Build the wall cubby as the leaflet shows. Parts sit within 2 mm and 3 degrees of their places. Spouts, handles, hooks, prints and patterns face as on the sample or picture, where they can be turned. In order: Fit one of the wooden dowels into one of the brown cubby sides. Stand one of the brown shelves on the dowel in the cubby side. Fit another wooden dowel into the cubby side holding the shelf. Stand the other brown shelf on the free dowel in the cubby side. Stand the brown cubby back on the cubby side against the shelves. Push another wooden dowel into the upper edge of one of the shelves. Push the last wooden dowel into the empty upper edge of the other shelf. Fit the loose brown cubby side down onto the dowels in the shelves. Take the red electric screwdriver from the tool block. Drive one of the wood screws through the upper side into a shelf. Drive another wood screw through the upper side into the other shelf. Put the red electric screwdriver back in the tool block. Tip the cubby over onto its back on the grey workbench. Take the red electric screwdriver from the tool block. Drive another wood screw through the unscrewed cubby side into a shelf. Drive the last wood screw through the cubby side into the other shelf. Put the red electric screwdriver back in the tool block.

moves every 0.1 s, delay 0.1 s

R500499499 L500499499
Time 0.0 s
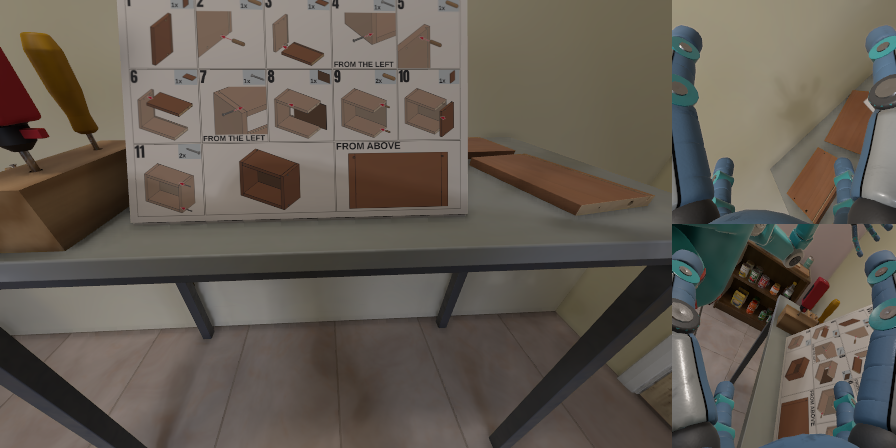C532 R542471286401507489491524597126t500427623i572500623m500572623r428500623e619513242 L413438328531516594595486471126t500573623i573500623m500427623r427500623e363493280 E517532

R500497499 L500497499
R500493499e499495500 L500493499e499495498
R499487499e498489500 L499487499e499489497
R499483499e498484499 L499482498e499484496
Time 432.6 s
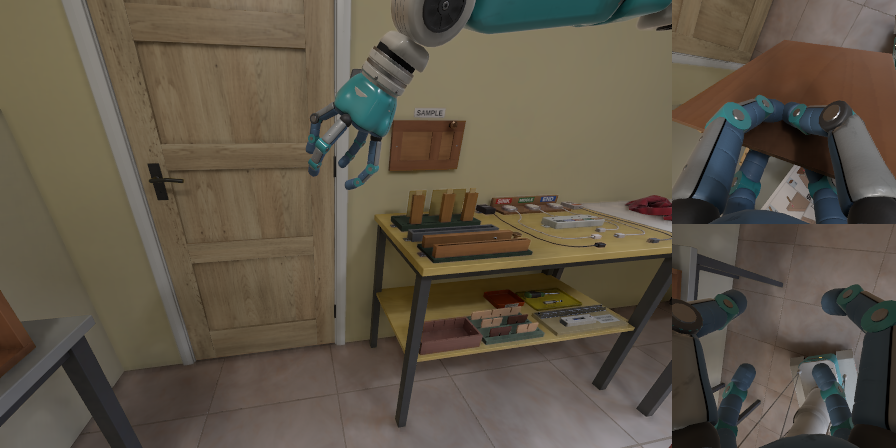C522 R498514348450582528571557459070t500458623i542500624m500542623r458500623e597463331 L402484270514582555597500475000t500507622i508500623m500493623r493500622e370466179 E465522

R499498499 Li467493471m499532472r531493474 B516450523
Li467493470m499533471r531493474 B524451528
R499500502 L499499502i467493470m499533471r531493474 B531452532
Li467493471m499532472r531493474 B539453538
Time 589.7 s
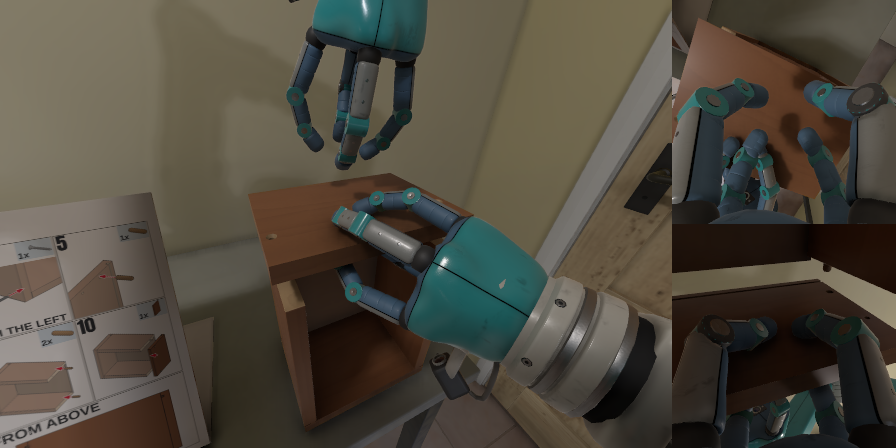C531 R505529297432500573449428453019t500484622i517500622m500516623r484500623e603540223 L501515312480596518497481598038t500526624i522500623m500475623r477500623e441454315 E514531

Rm498464471 Lt500494500i495500500m500506500r505500500
Rm498464471 Lt500494500i495500500m500506500r506500500
Rm498464471 L500499499t500494500i494500500m500506500r506500500
Rm498464471 Lt500494500i494500500m500506500r506500500
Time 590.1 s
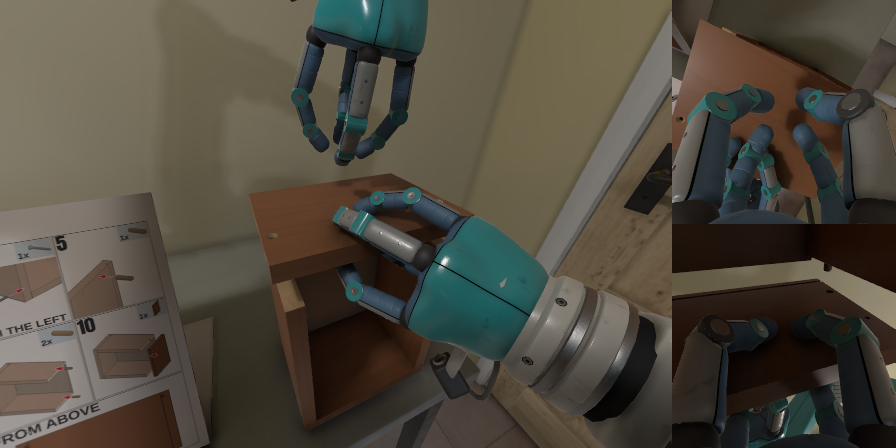C531 R505529297432500573449428453019t500484622i517500622m500516623r484500623e603540223 L501515312480596518497481598024t500519624i517500623m500481624r482500624e441454315 E514531

Rm498464471 Lt500494500i494500500m500506500r506500500
Rm498464471 Lt500494499i494500499m500506499r506500499
Rm498464471 Lt500494499i494500499m500506499r506500499
Rm498464471 Lt500494500i494500500m500506500r506500500
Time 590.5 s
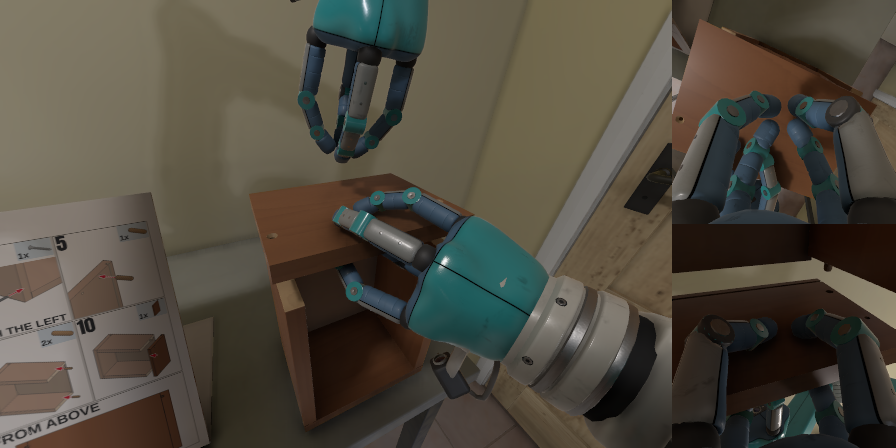C531 R505529297432500573449428453019t500484622i517500622m500516623r484500623e603540223 L501515312481596518497481598011t500512623i511500623m500488623r489500623e441454315 E514531

Rm498464471 Lt500495500i495500500m500505500r505500500
R500499499i465500471m498464471 Lt500495500i495500500m500505500r505500500
R501505501502499500500m498464471 Lt500494499i495500499m500507499r505500499
R502512503504499500500m498464471 Lt500495497i493500496m500507496r507500496
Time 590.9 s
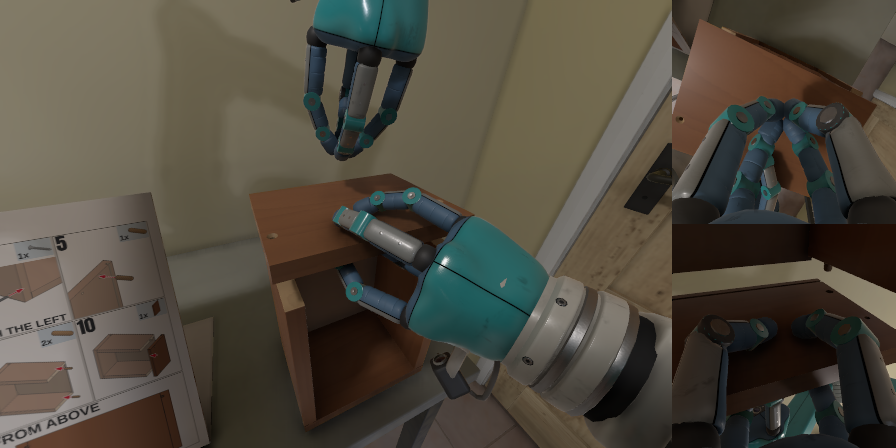C531 R505529297432499573450428452019t500484622i517500622m500516623r484500623e603541222 L501515312481596518497481598003t500508624i507500625m500491624r492500624e441454315 E514531

R502510502m498464471 Lt500493497i491500496m500508496r509500496
Rt499524484i466500473m498465473r535500473 Lm500508496
R500499499m498465473 Lt500493497i491500496m500508496
Rt499525483i465500471m498464471r537500471
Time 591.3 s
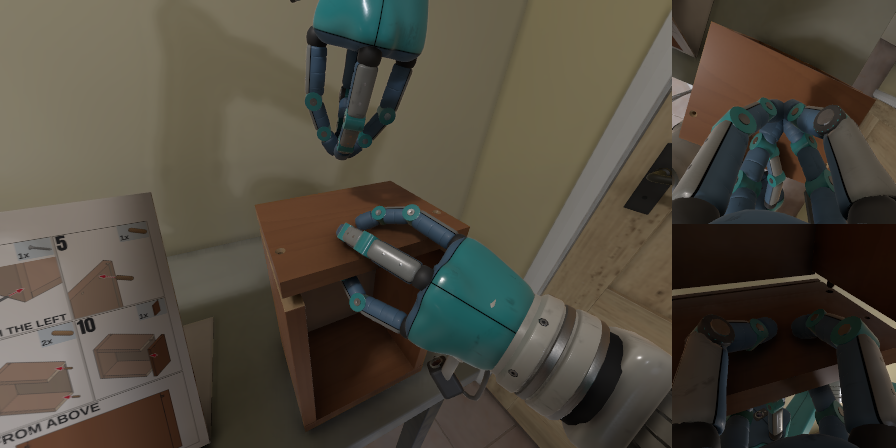C531 R506533298431497573450429450019t500484622i517500622m500516623r484500623e602542220 L501515312481596518497481598001t500507625i506500625m500492624r493500625e441454315 E514531

Rm498464471
R500501499m498464471
R500503499m498464471 Lt500494497i492500496
R500504499499500499500m498464471
R499503499m498464471 Lt500494496
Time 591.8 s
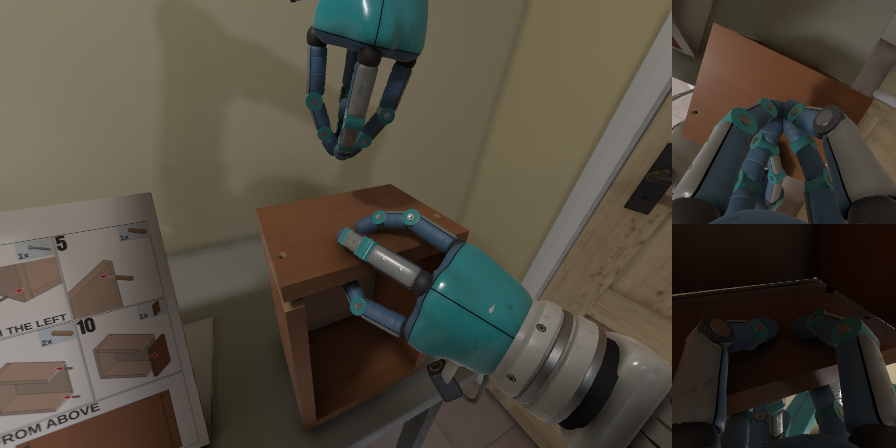C531 R506535298431498573449429451019t500484622i517500622m500516623r484500623e601542219 L501515312481596518497481598001t500507625i506500625m500492624r493500625e441454315 E514531

Rm498464471
R500501499m498464471
Rm498464471 Lt500495497r507500496
Rm498464471 Li493500496
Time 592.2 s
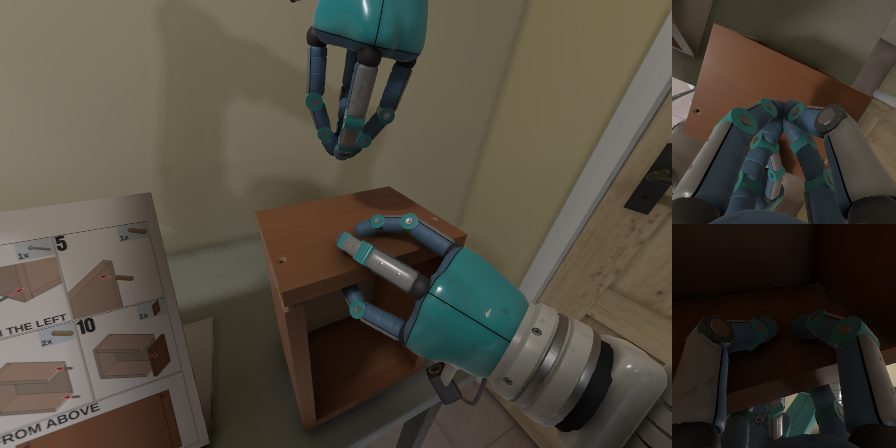C531 R506535298431498573449429450019t500484622i517500622m500516623r484500623e601543219 L501515312481596518497481598002t500507624i506500625m500492624r494500624e441454315 E514531

Rm498464471 L500499500
Rm498464471r537501471 L507505503
Rm498464471r537501471 L517512507m500507496
Ri465501471m498464471r537501471 L527519511
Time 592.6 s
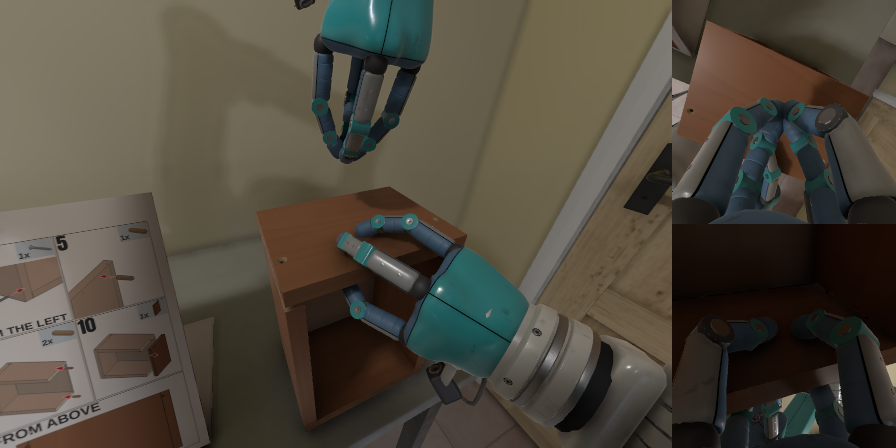C531 R506535298431498573449429450019t500484622i517500622m500516623r484500623e601543219 L505518314481597518497482598002t500507624i506500624m500492624r493500624e444456315 E514531

Ri465501471m498464471r537501471 L532524514t500495497
Ri465501471m498464471r537501471 L529524513
Ri465501471m498464471r537501471 L522521510e521514495
Ri465501471m498464471r537501471 L512517505e513508496
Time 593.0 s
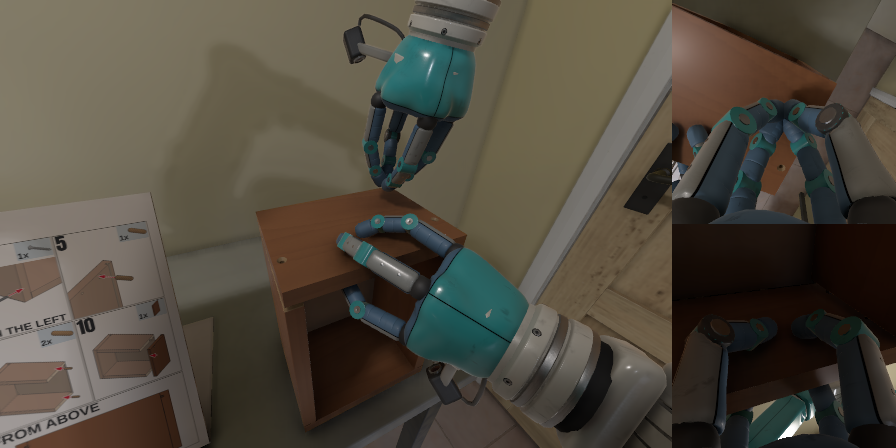C531 R506536298431498573450429450019t500484622i517500622m500516623r484500623e601543218 L517528319480596517497482598002t500507624i506500624m500492624r494500624e456464312 E514531

Ri465501471m498464471r537501471e502499502 L504513501r506500496
Rt499525483i465501471m498464471r537501471 L500507499i494500496
Rt499525483i465501471m498464471r536501471 L499504499
Rt499525483i465501471m498464471r536501471 Lm500506497
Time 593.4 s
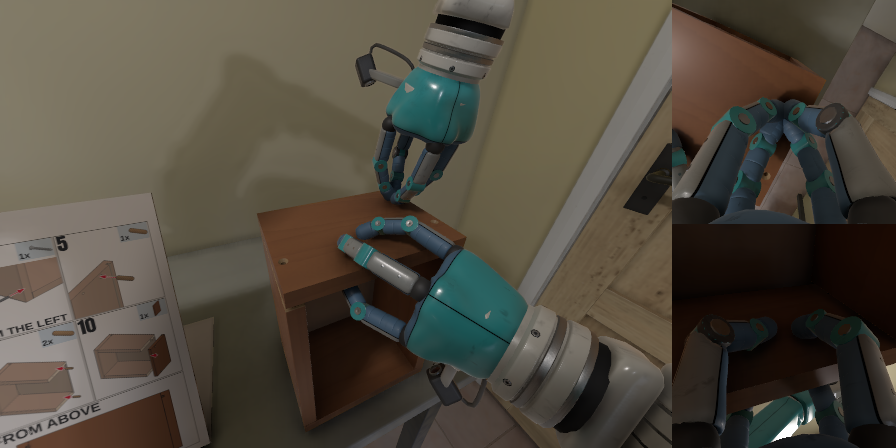C531 R506536298431498573450429451019t500484622i517500622m500516623r484500623e601543219 L518531320481597518497481598001t500508623i507500624m500493623r494500623e458464312 E514531

Rt499525483i465501471m498464471r536501471 Lt500496497
Rt499522486i468501476m498468476r533501476
R500498499t500510495i485500492m499485492r515500492 Lm500505497
R500498500500500500500t500499500i501500500m500501500r499500500
R501498500t500498500i502500500m500502500r498500500 Li494500497r505500498
Rt500497500i503500500m500503500r497500500
R500498500500500500500t500497500i503500500m500503500r497500500
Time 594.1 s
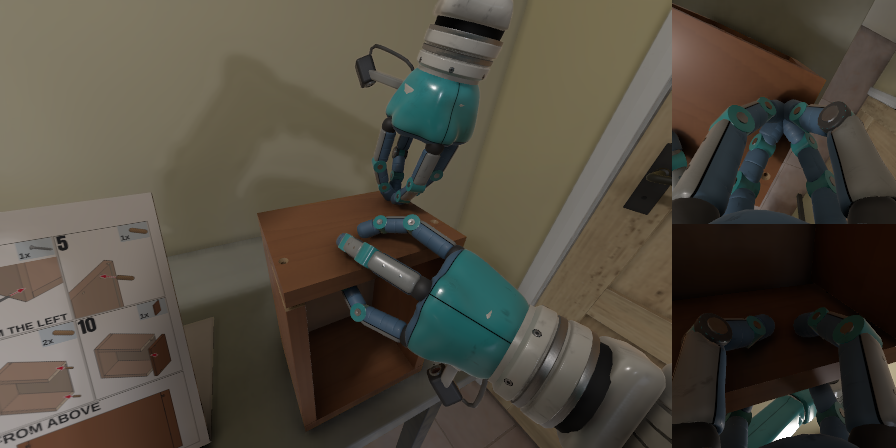C531 R506536298431498573450429451024t500481623i519500623m500519623r481500623e602543219 L518531320481597518497481598002t500508623i507500624m500493623r494500623e458464312 E514531

R500498500t500490500i510500500m500511500r488500500 Lr504500498
Rt500488500i512500500m500511500 Lm500505498
Rm500508500r492500500 Lt500496498i495500497
Rt500497500i504500500 L499506499m500504498
